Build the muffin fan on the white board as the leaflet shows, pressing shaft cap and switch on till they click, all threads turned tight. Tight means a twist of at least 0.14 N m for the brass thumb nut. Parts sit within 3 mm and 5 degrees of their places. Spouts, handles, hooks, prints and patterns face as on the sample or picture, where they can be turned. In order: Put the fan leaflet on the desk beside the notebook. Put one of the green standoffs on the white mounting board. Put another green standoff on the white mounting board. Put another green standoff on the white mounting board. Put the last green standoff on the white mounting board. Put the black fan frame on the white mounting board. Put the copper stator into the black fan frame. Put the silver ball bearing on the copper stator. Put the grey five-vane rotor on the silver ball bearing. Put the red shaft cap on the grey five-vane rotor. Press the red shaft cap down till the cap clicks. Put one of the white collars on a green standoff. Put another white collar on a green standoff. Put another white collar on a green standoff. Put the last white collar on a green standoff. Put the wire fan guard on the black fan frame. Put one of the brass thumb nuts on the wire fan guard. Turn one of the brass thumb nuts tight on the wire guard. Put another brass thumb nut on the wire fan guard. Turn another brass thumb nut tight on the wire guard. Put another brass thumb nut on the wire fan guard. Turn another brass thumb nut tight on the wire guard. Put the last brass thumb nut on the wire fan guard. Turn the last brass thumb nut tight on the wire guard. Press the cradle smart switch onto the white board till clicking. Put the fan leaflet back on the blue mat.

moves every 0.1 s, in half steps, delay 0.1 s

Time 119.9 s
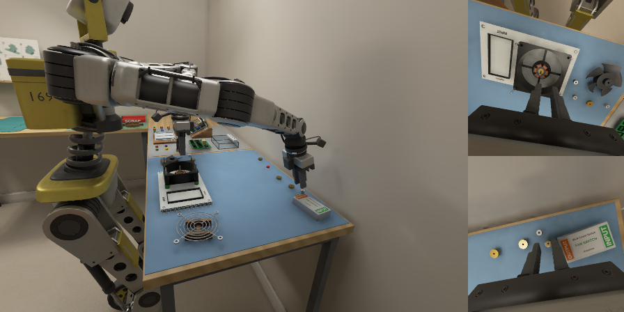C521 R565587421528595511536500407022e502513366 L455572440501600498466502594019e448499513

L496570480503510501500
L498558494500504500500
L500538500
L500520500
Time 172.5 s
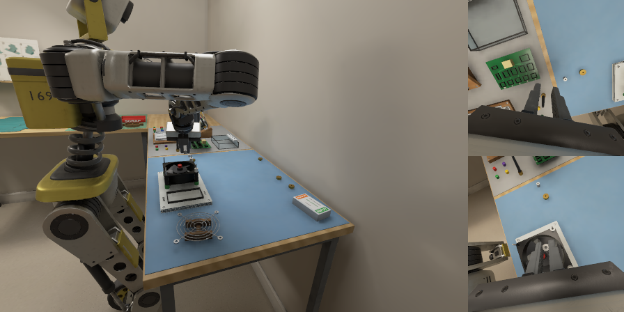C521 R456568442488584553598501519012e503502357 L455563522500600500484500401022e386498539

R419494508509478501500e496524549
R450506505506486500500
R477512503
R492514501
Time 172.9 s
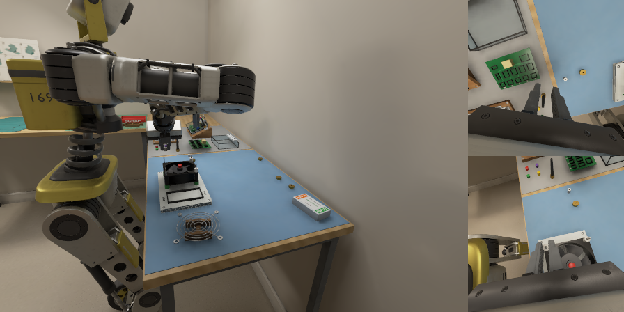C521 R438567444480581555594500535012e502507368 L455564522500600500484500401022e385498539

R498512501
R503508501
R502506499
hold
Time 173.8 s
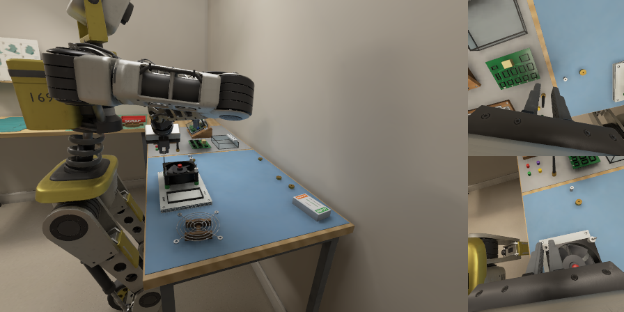C521 R437571445480581555594500535012e502510368 L455564522500600500484500401022e385498539

R498516501
hold
hold
hold
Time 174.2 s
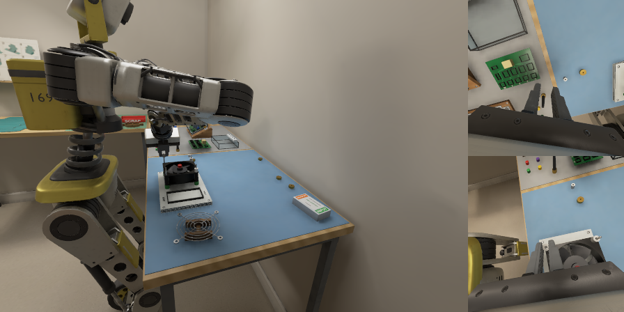C521 R437574445480581555594499535012e502513369 L455564522500600500484500401022e385498539

R500510500
R500522500
R500526500
R502524499e499510498
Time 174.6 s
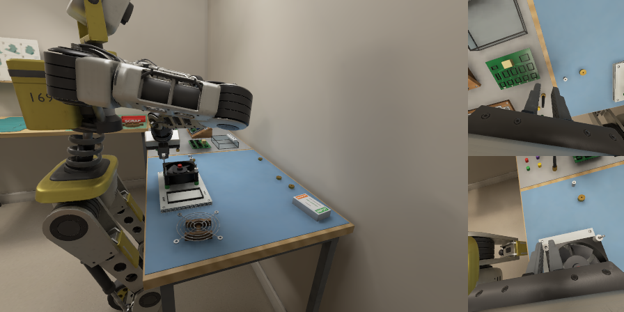C521 R437577445480581555594500535012e501517369 L455564522500600500484500401022e385498539

R500520500e500506500
R500514500e498508501
R500508500
hold
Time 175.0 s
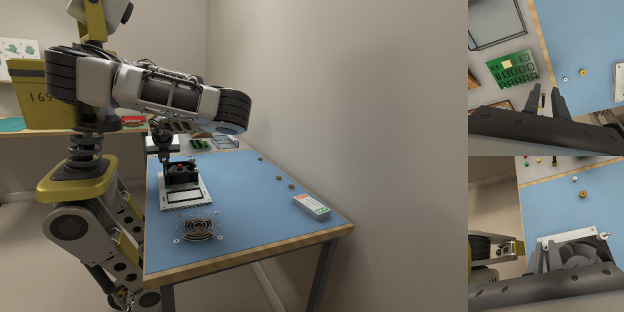C521 R437580445480581555594500535012e501518369 L455564522500600500484500401022e385498539

hold
hold
R500500500500500500510 L497504493500504500507
R500496500 L494510481500508500500
R500484500 L489528466500514500500
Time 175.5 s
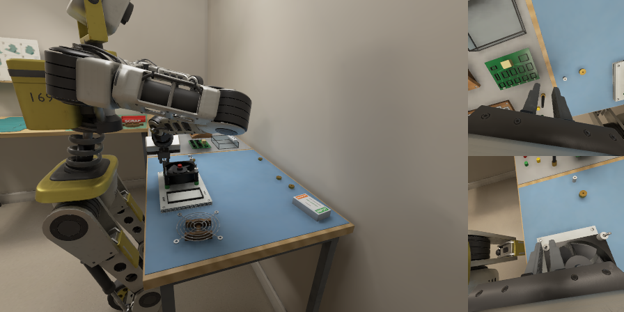C521 R437580445480581555594500535022e501518369 L454565520500600500481500402029e385498539

R504470499500498500500 L486548454500518500500
R526462494497496499500 L484564448500522500500
R551460486497494497500 L484570448500522500500
R577464478496492495500e507400443 L487566456500520500500
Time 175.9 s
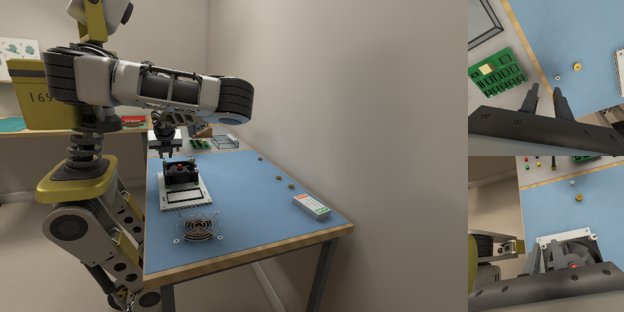C521 R441574444479582554593499537022e502512367 L451575512500600500469500405029e387500539

R593468469493490494500e497392434 L488558464500516500500
R602472464493488494500e487398430 L493544477499510498500
R601474457493488494500e481422426 L496528489
R599476452493486492500e480456424 L499514498
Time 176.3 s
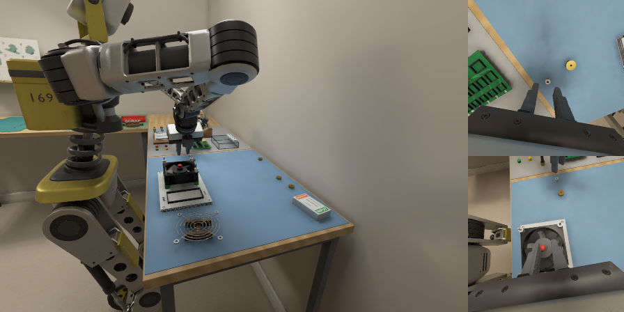C521 R460567437479585549590497544022e502491354 L449586505500600500459500409029e392502540

R594480445491486493500 L500510500500500500500
R591482436491484495500
R587482431491484495500
R580486425491484495500
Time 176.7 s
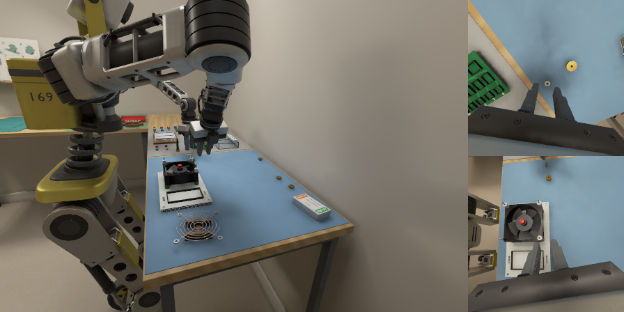C521 R481563424478588542585496553022e497486336 L449588505500600500459500409029e393503540

R576488420491484493500
R571488414491484495500e470508441
R567488409491484495500e468502446
R558492403491484495500e467506449
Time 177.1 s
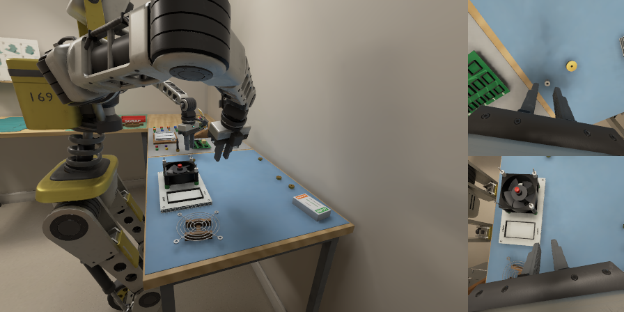C521 R496560406477591534578496562022e491489322 L449588505500600500459500409029e393503540

R553494401491484495500e465508449
R547498397491486495500
R542500395491486495500
R536504391490486497500
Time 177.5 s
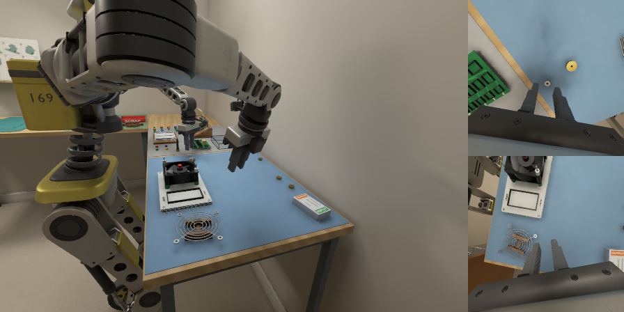C521 R507558384477593527571497570022e483491311 L449588505500600500459500409029e393503540

R531508393492486497500
R524514409492488497500
R517520429494490496500
R509520458
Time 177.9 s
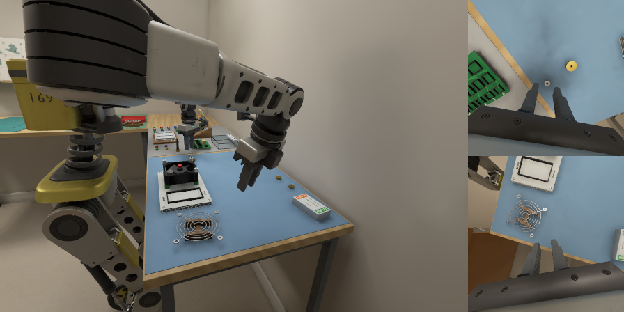C521 R512560363477595521565499576022e475496303 L449588505500600500459500409029e393503540

R503516480497498499500
hold
R500504500498500501500
hold
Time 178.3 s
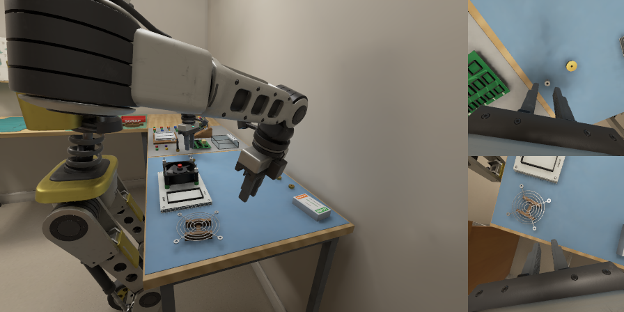C521 R513563359477596519563500577022e473497301 L449588505500600500459500409029e393503540

R500500500
L499502498
L499512496
L497522497
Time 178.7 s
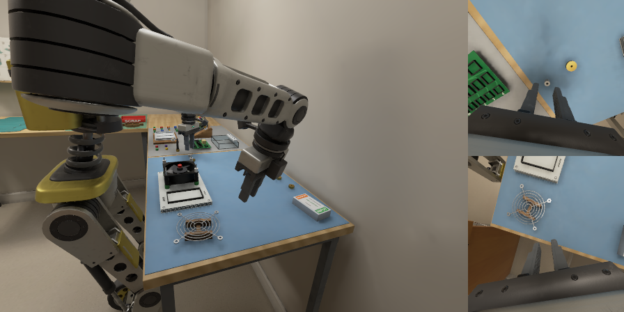C521 R513563359477595519563500577022e473497301 L449588505500600500459500409029e393503540

L497536497
L497542497
L499536498
L501522502
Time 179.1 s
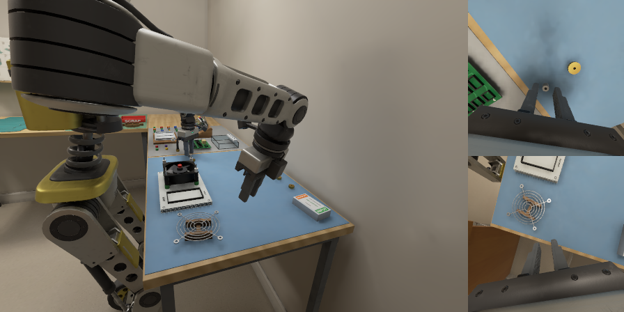C521 R513563359477595519563500577022e473497301 L448596504500600500459500409029e396505539

L500510500
L500504500
hold
L500500500500502500471
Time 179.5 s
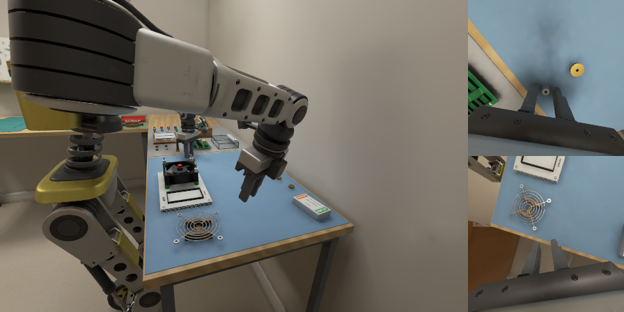C521 R513563359477595519563500577022e473497301 L448598504500600500459500409029e397506539

hold
hold
hold
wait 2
L501484493
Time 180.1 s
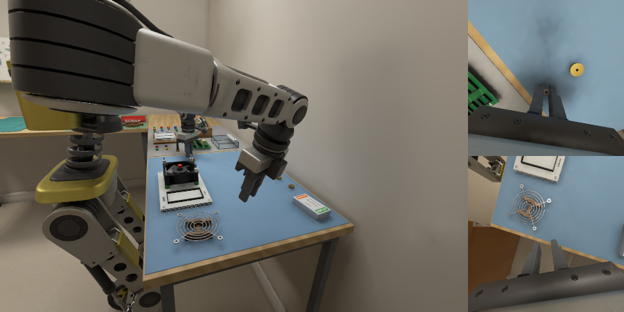C521 R513563359477595519563500577022e473497301 L448598504500600500459500409011e397506539

L505466481
L512454454
L518450426
L519452408
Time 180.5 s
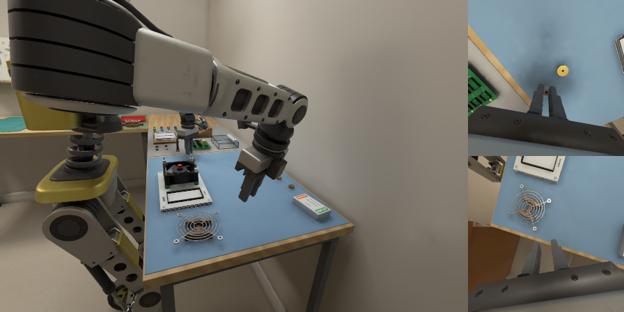C521 R513563359477596519563500577022e473497301 L451589495501600500459500409011e402504539

L519458402
L516462399e595488473
L511464399e596488466
L507466398e597486457
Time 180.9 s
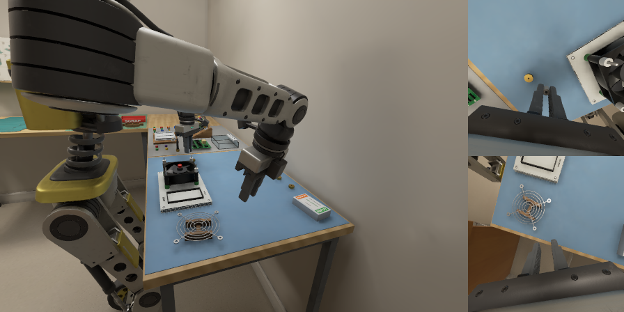C521 R513563359477596519563500577022e473497301 L453582476500600500459500409011e416503535

L504468397
L501470394
L496472394
L493472395
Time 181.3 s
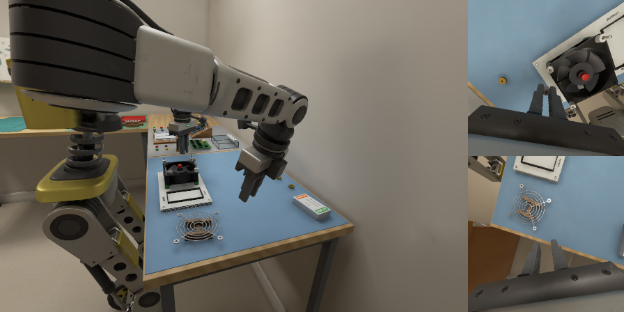C521 R513563359477596518563500577022e473497301 L454575454500600500459500409011e437501524

L489474397
L485478396e573494402
L482482400
L481488415
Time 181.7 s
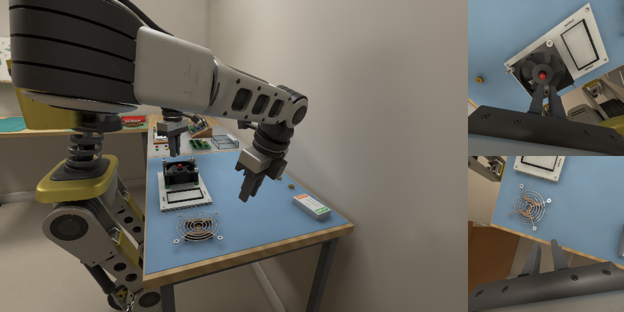C521 R513563359477596519563500577022e473497301 L450569429500600500459500409011e457500499

L485496435
L491506461
L495514483
L499514496
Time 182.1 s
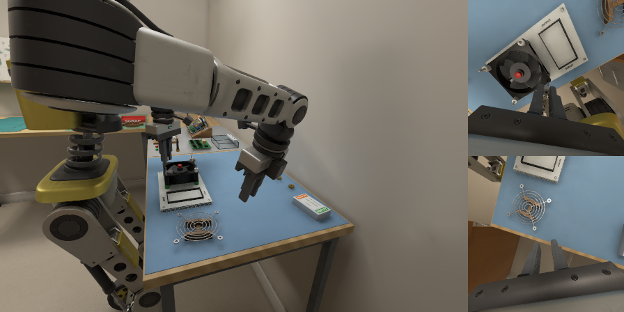C521 R513563359477595519563500577022e473497301 L447569419500600500459500409011e461501490

L500510500
L501506502
L501506502
hold
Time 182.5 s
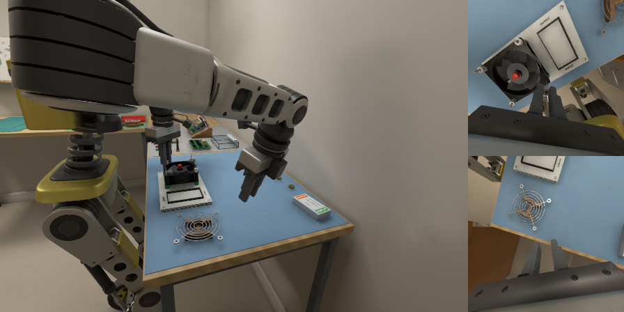C521 R513563359477595519563500577022e473497301 L447571419500600500459500409011e461502489

L500502500
hold
hold
L497508499
L495514498
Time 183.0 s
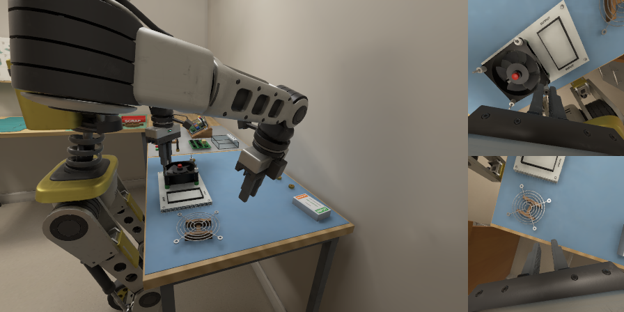C521 R513563359477595519563500577022e473497301 L447572419500600500459500409011e461503489

L497518497
L499520498
L500528500
L500534500
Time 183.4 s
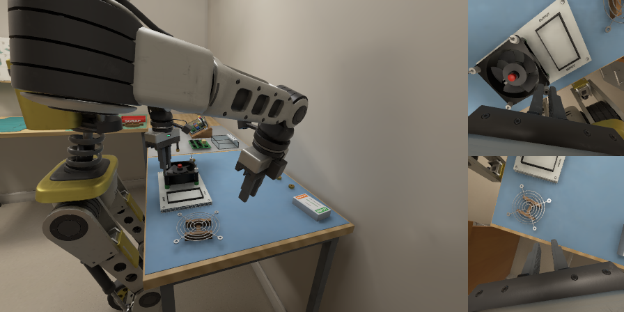C521 R513563359477595519563500577022e473497301 L447576419500600500459500409011e462505488

L500530500
L500530500
L500532500
L498530501501498502500
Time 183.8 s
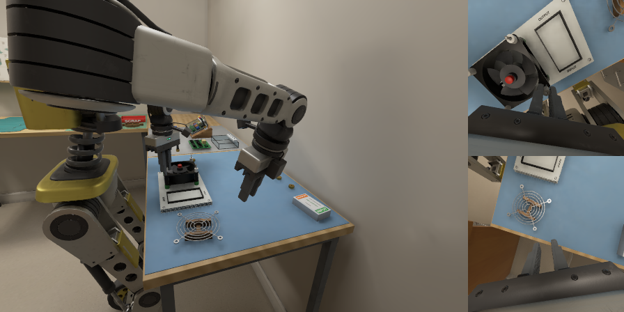C521 R513563359477596519563500577022e473497301 L447579419501600500458500409012e462507488

hold
hold
hold
L500498500
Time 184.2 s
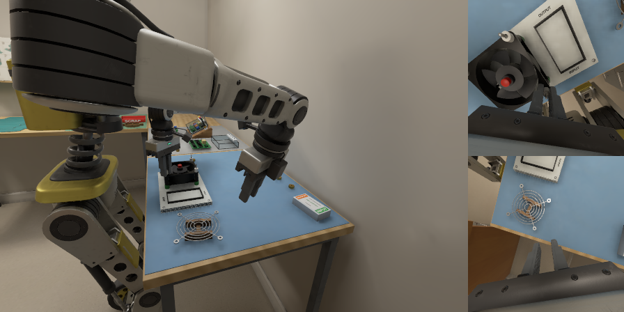C521 R513563359477595519563500577022e473497301 L447582419500600500459500409011e462509487

hold
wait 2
R491504499496498495508 L500500500500500500510
R480512499494496490500 L500496500
R464534497489494483500 L500480500
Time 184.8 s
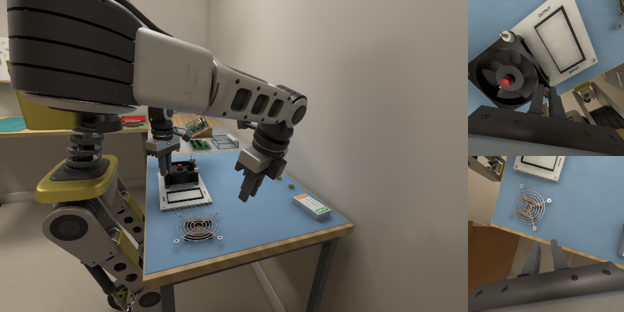C521 R512564359478596517563500578024e473497301 L447582419500600500459500409020e462509487

R453558495484494476500 L501458504
R449570497481492475500 L506430515500498500500
R454570497484492476500 L512410530502494499500
R469556497490496485500e497520497 L521410552501488497500e471436557
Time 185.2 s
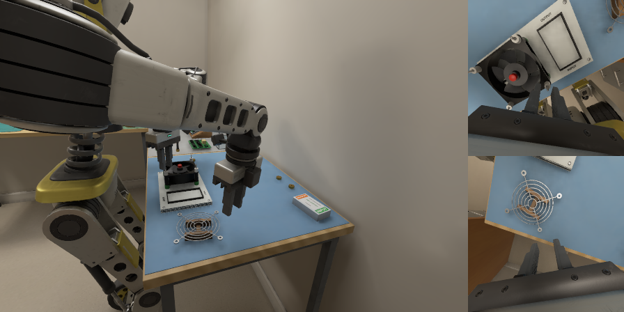C521 R503574358492600506559500581030e468500298 L447573420500600500460500408021e461504490

R484538498494498491500 L527424573501484497500
R496522500 L530442591501480497500
R499512503 L531458600501478497500
L530470607502478495500
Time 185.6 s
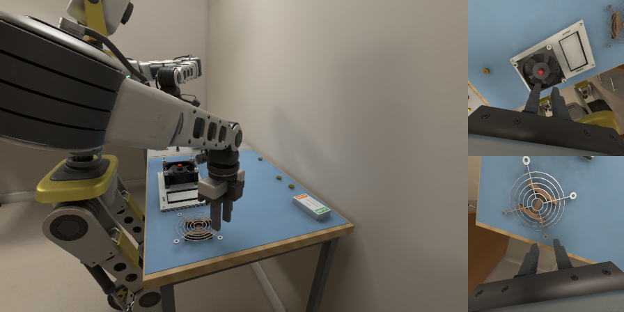C521 R499583358500600500557500582030e468503297 L453557435502600500470501405021e452493506

L526480608502476495500
L521490612502476495500
L517496614500476496500
L513502613500476496500
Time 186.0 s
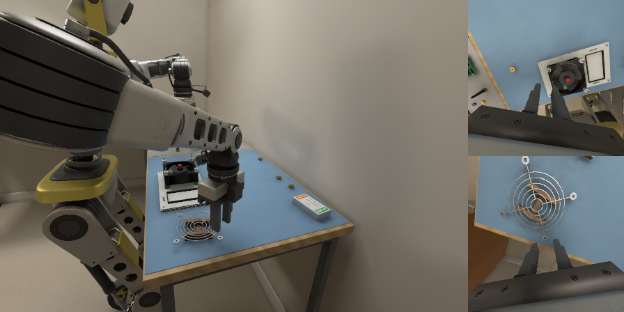C521 R499584358500600500557500582030e469503298 L459552458506600502487502401021e433492525

L508506613500474496500e396512546
L505510614502474495500
L500514614502476495500
L493518613500476496500
